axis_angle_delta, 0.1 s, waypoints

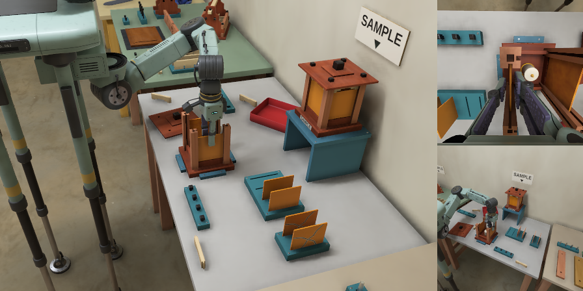R 498 -273 128, 0 0 -100, 0 100 0, 16. Base. Camera 204 -1265 859, 25 77 -59, 95 -30 2

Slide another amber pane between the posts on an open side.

position: 0.0 0.0 -0.1; rotation: -0.39 -0.80 -0.45 0.4
base: 0.0 -0.1 0.0
